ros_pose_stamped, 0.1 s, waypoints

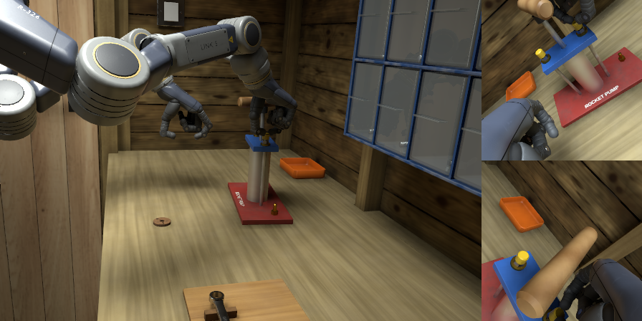R 643 70 172, -3 3 -100, 88 47 -1, 3, tips 18 34 106, 18 58 108, 6 45 64, -10 43 56, -22 41 51. L 470 181 136, -2 0 -100, -100 -9 2, 27, tips 16 -18 106, 16 -75 107, 6 -43 74, -10 -40 66, -22 -39 59. Base. Camera 429 -816 377, 17 95 -27, 99 -16 5
right_pose: {position: {x: 0.6432, y: 0.0701, z: 0.1724}, orientation: {x: -0.514, y: -0.858, z: -0.006, w: 0.019}}
right_gripper: {position: 0.0028}
right_thumb: {thumb_x: 0.0180, thumb_y: 0.0336, thumb_z: 0.1056}
right_index: {index_x: 0.0183, index_y: 0.0583, index_z: 0.1076}
right_middle: {middle_x: 0.0063, middle_y: 0.0447, middle_z: 0.0635}
right_ring: {ring_x: -0.0098, ring_y: 0.0431, ring_z: 0.0565}
right_little: {little_x: -0.0217, little_y: 0.0414, little_z: 0.0513}
left_pose: {position: {x: 0.4703, y: 0.1814, z: 0.1358}, orientation: {x: 0.737, y: -0.676, z: -0.009, w: 0.007}}
left_gripper: {position: 0.0267}
left_thumb: {thumb_x: 0.0163, thumb_y: -0.0177, thumb_z: 0.1064}
left_index: {index_x: 0.0163, index_y: -0.0755, index_z: 0.1072}
left_middle: {middle_x: 0.0060, middle_y: -0.0434, middle_z: 0.0740}
left_ring: {ring_x: -0.0097, ring_y: -0.0404, ring_z: 0.0659}
left_little: {little_x: -0.0216, little_y: -0.0387, little_z: 0.0595}
base: {forward: 0.0000, left: 0.0000, turn_left: 0.000}

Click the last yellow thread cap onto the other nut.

right_pose: {position: {x: 0.6419, y: 0.0704, z: 0.1570}, orientation: {x: -0.515, y: -0.857, z: 0.000, w: 0.022}}
right_gripper: {position: 0.0000}
right_thumb: {thumb_x: 0.0190, thumb_y: 0.0426, thumb_z: 0.1016}
right_index: {index_x: 0.0203, index_y: 0.0491, index_z: 0.1039}
right_middle: {middle_x: 0.0063, middle_y: 0.0447, middle_z: 0.0640}
right_ring: {ring_x: -0.0099, ring_y: 0.0433, ring_z: 0.0563}
right_little: {little_x: -0.0213, little_y: 0.0408, little_z: 0.0528}
left_pose: {position: {x: 0.4719, y: 0.1815, z: 0.1350}, orientation: {x: 0.733, y: -0.680, z: -0.010, w: 0.008}}
left_gripper: {position: 0.0268}
left_thumb: {thumb_x: 0.0163, thumb_y: -0.0180, thumb_z: 0.1063}
left_index: {index_x: 0.0164, index_y: -0.0756, index_z: 0.1071}
left_middle: {middle_x: 0.0058, middle_y: -0.0436, middle_z: 0.0739}
left_ring: {ring_x: -0.0097, ring_y: -0.0404, ring_z: 0.0658}
left_little: {little_x: -0.0213, little_y: -0.0388, little_z: 0.0590}
base: {forward: 0.0002, left: -0.0001, turn_left: -0.001}
